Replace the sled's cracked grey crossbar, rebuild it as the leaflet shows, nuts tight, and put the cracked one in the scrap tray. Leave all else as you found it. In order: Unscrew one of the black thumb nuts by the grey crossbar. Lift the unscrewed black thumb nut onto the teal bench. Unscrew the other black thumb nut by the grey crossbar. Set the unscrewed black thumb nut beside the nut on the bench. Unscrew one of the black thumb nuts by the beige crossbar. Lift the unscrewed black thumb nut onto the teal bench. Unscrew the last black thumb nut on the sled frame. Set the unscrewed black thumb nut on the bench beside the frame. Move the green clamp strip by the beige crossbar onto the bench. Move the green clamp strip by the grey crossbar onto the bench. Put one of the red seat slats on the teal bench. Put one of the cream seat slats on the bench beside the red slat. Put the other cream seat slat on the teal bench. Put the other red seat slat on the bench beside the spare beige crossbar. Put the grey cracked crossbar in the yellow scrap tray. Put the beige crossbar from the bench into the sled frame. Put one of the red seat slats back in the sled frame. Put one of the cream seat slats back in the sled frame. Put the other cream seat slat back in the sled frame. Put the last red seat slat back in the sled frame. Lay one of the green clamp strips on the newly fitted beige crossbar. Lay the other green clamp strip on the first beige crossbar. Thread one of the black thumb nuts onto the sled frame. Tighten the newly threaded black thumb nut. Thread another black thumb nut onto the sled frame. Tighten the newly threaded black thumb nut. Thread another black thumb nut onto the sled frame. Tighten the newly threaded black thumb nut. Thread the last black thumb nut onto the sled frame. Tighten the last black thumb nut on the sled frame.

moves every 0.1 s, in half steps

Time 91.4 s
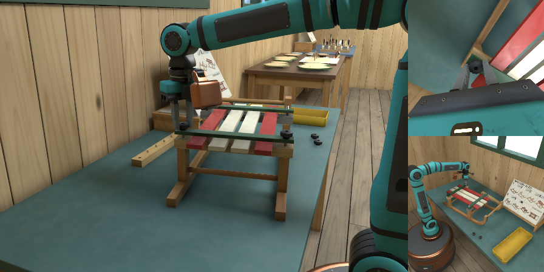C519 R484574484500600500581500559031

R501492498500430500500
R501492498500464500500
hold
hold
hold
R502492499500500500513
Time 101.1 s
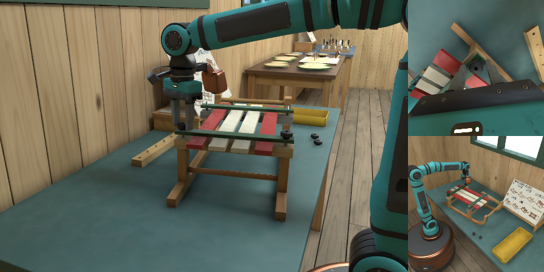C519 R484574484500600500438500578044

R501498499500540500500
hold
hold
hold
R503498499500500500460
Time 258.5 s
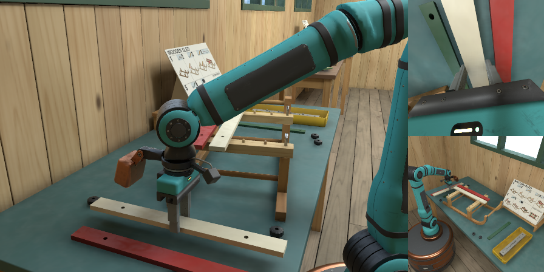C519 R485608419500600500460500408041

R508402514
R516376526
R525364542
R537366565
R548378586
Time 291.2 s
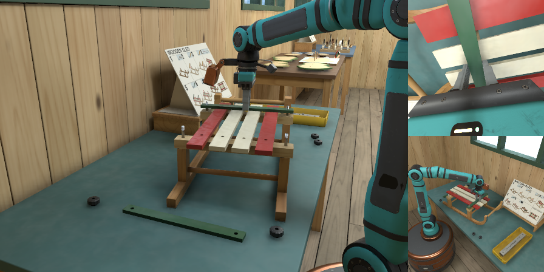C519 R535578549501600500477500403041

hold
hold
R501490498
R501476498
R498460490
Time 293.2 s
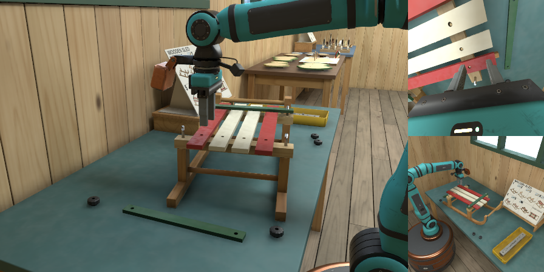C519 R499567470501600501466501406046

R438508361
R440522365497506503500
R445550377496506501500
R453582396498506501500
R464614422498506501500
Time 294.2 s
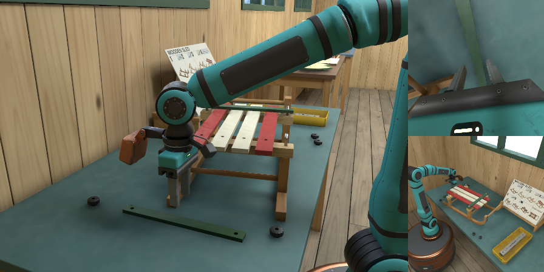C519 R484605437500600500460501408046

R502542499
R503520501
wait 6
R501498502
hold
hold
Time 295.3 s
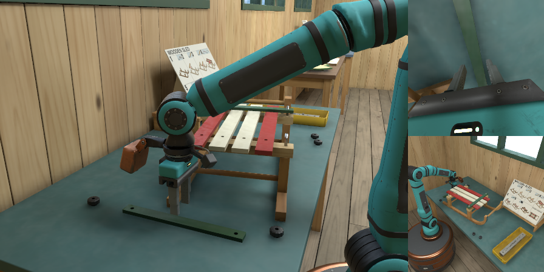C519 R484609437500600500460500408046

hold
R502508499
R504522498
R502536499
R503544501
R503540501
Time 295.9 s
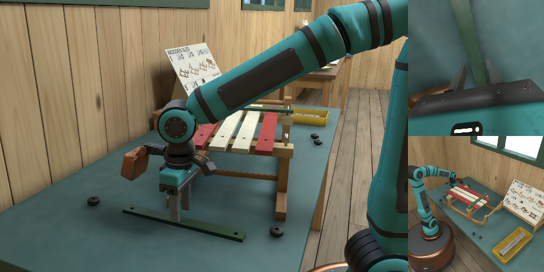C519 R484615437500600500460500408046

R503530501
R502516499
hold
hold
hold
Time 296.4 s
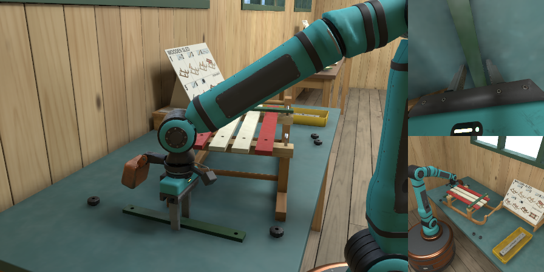C519 R484620437500600500460500408046

R503498501500500500460
R503498501500500500460
R503498501500500500466
hold
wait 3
R500492500
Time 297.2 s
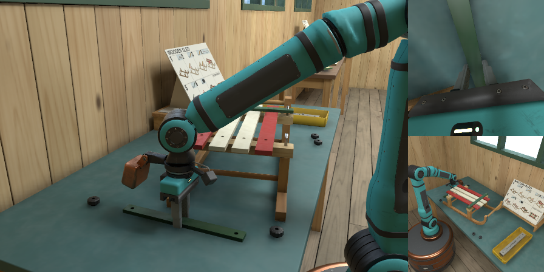C519 R484620437500600500460500408029

R500484500
R502472499
R502464499
R502464499
R502470499
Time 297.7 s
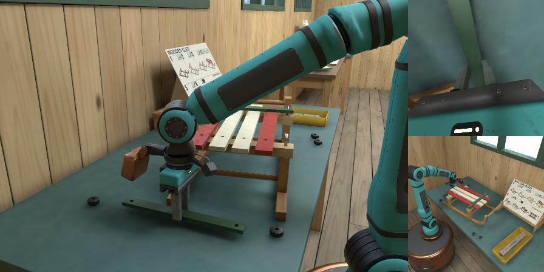C519 R484614437500600500460500408029

R500480500
hold
hold
hold
R503484501
R504466500
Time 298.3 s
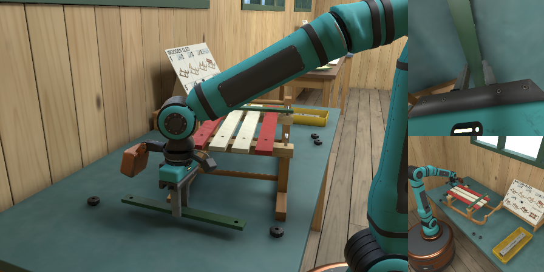C519 R484612437500600500460500408029

R505436502499498503500
R506410504499496503500
R513384510500494500500
R520366516500492500500
R533360527500490500500
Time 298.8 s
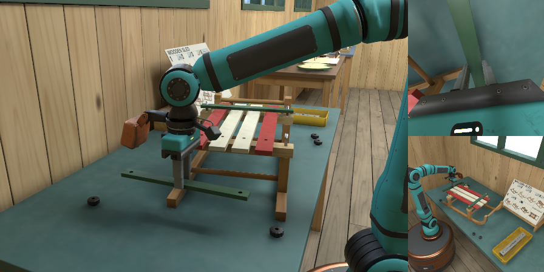C519 R486591439499600500463500407029

R548366539500490500500
R568386555501490497500
R585408570501490497500
R600440582502490499500
R609466591500490500500
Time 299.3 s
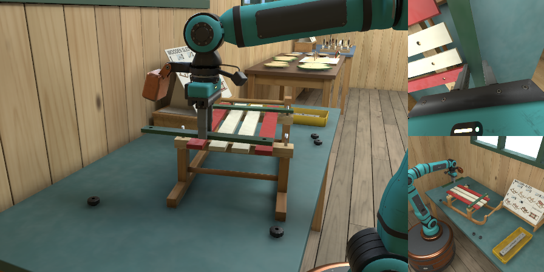C519 R501567451499600500471499404029

R613488595502490499500
R610498593501492498500
R597506581
R581512566502498500500
R552520543
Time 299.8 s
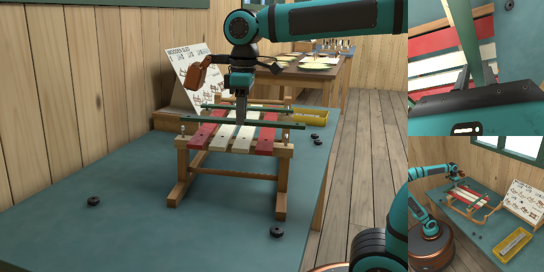C519 R523566471499600499476499403029

R531522523
R513518509
hold
hold
hold
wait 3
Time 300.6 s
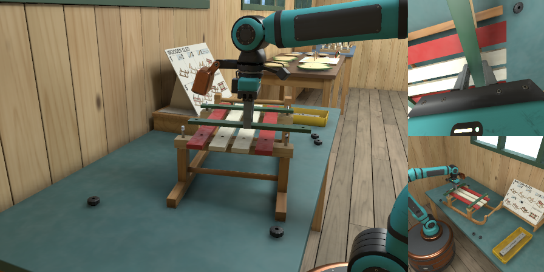C519 R527570474500600500476500403029

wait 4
R488500503500502500500
R475500506
R459500510
R455500511500498500500
R463502510
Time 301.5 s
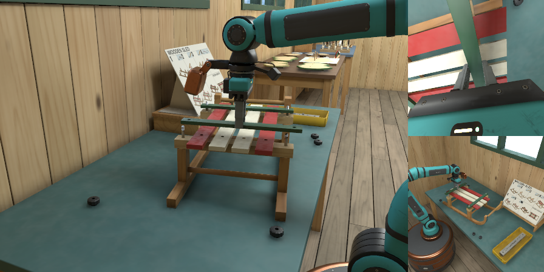C519 R521570475500600500475500403029

R477506506500498500500
R490510502
R498512499
R501514498
R502512500
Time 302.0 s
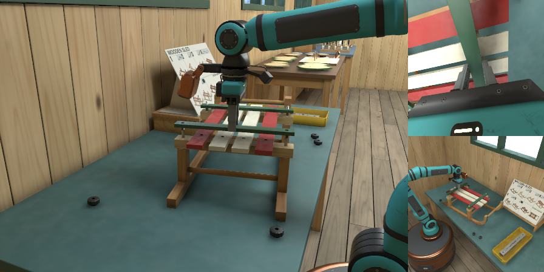C519 R518573476500600500476500403029

R502508500
hold
hold
hold
R502506500
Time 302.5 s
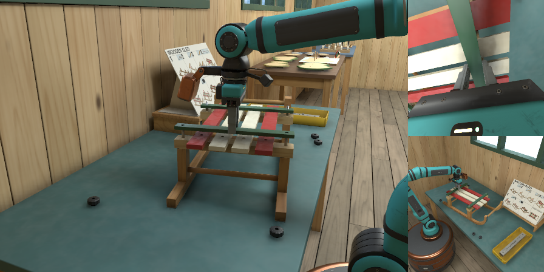C519 R518574476500600500476500403029

R502514500
R502520500
R502518500
R502512500
hold
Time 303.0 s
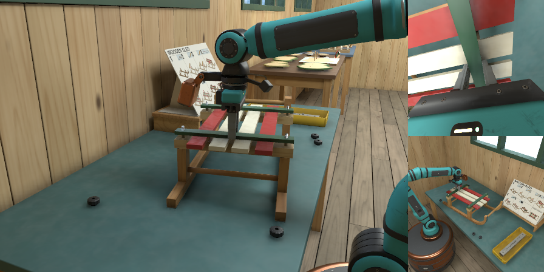C519 R518578476500600500476500403029

hold
R502502500500500500519
hold
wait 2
R502496500
R502486500
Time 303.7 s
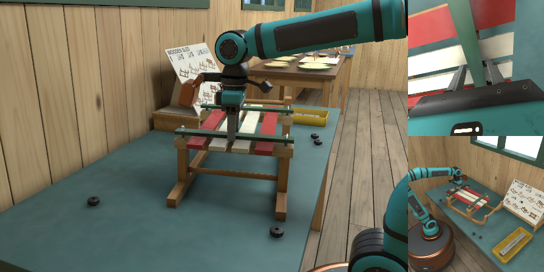C519 R518578476500600500476500403048

R501472498
R507454486500496500500
R513444470500488500500
R527452440500470500500
R540468409500450500500
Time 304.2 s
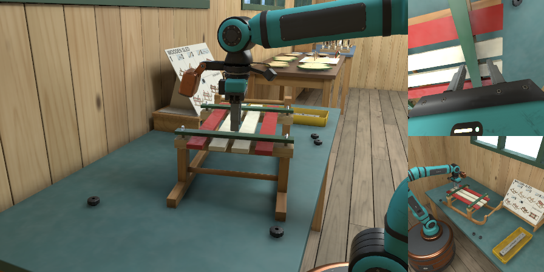C519 R520569471500600500484500401048

R550488384500430500500
R556504373498416500500
R557524370498408500500
R555540374498406500500
R550562382498406499500
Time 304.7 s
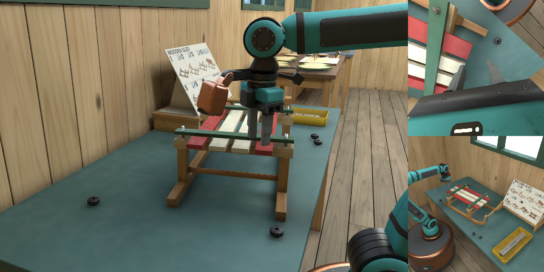C519 R531571444500600501545501411048

R546584393497408501500
R537606413497414500500
R530620434497422500500
R518620458497446500500
R509608476497468499500
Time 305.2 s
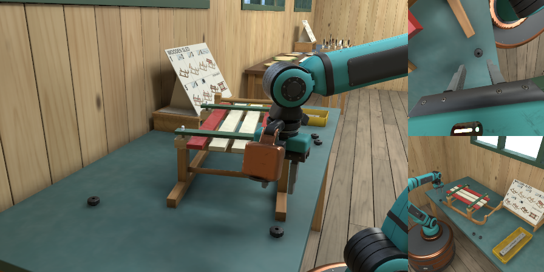C519 R539594426500600501589501455048

R504582489
R503554497
R502528499
hold
hold
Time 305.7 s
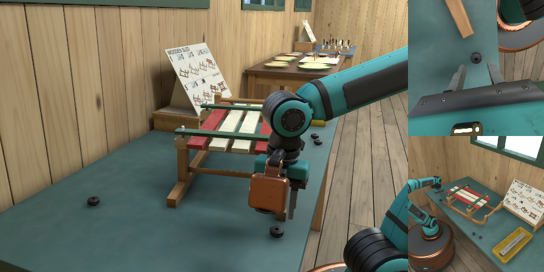C519 R539606424500600500592500460048

hold
R502512499
R502528499
R502546499
R500556500
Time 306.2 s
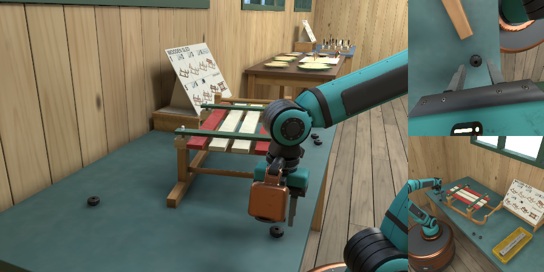C519 R539612424500600500592500460048

R500552500
R500540500
R502520499
hold
hold
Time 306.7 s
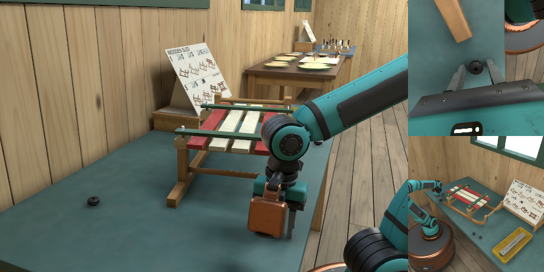C519 R539619424500600500592500460048

hold
R500498500500500500460
R500498500500500500460
R500498500500500500462
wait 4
R500494500
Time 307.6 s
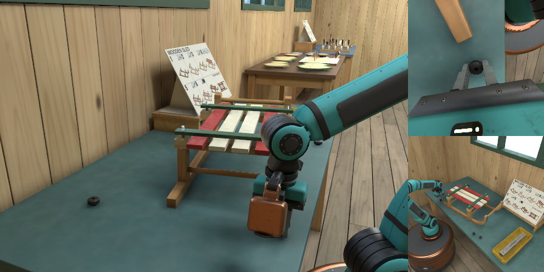C519 R539619425500600500592500460030

R500486500
R502474499
R502464499
R502464499
R499470498
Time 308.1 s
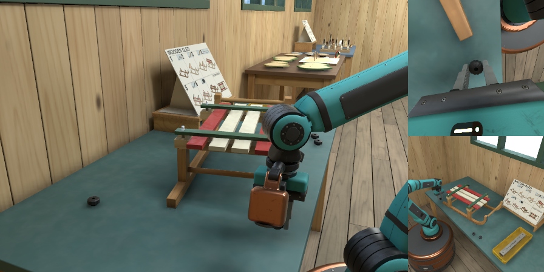C519 R539613425500600500592500460030

R499482498
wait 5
R500500500
hold
hold
hold
R502486499
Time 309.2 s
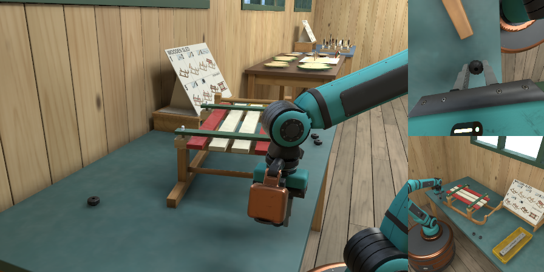C519 R539612424500600500592500460030

R502468499500498500500
R503436501500490500500
R502408504500478500500
R503380507500460500500
R505362513500444500500
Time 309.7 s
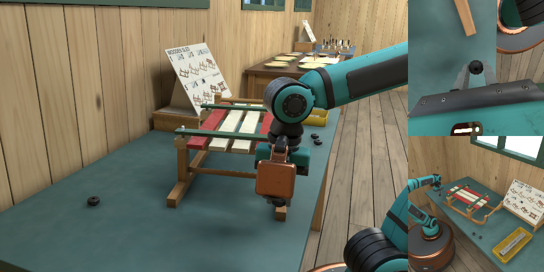C519 R539596425499600500596501472030

R507354523500434500500
R511354535502430498500
R516364553502430498500
R522380571502432498500
R524414586502438498500
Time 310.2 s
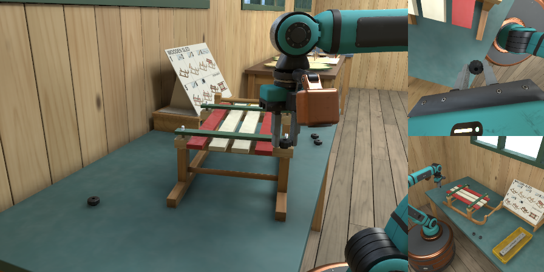C519 R542565434499600499597501525030

R525448593502446499500
R526474597503452499500
R528490597503460499500
R529496599504466500500
R527506594504476498500
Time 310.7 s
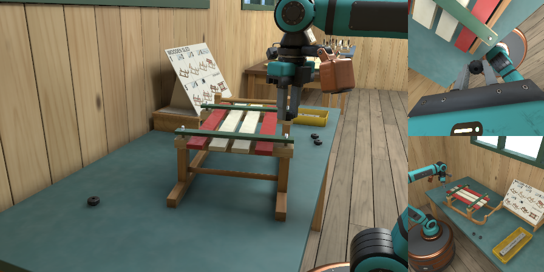C519 R548558455499600498581502559030

R523512584
R517522562504496498500
R509528536
R506524515
R502514504
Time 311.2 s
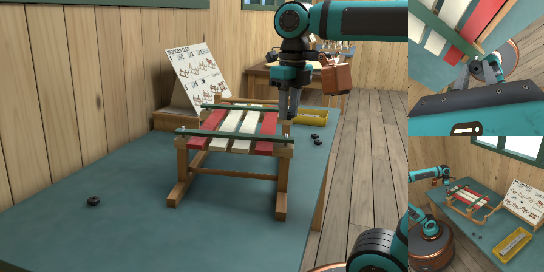C519 R551563468500600500577500563030

hold
hold
hold
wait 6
R500512500
R502526501
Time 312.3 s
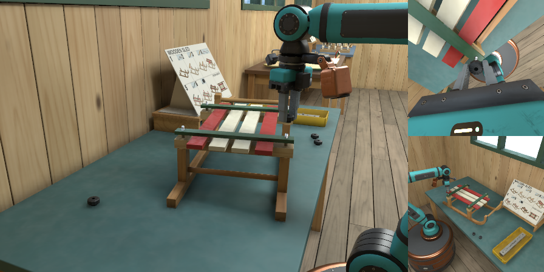C519 R551564468500600500577500563030

R502538501
R502542501
R500536500
R500526500
hold
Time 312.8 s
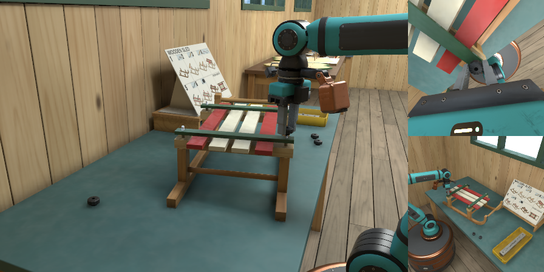C519 R551572468500600500577500563030

hold
hold
R500504500
R500510500498504499500
R502510501498532499500
R502504501500566500500
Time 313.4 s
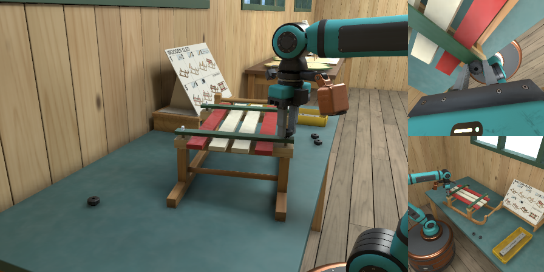C519 R551574468500600500581500559030

R502504501500598500500
R502504501500616500500
R502504501500626500500
R502504500500628500500
R502504500500630500500
